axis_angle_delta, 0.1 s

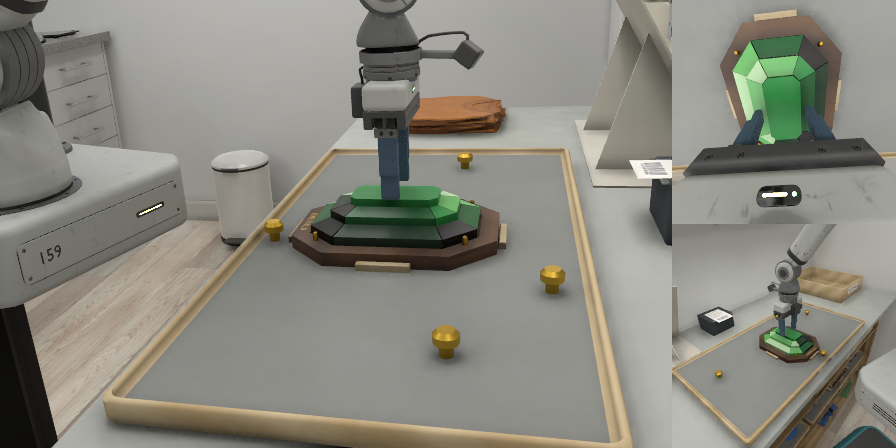R 471 221 88, 0 0 -100, 28 -96 0, 60. Camera 832 -497 340, -50 79 -35, 86 51 -7

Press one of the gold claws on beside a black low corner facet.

position: 2.4 -0.9 1.0; rotation: 0.00 0.00 -1.00 3.4
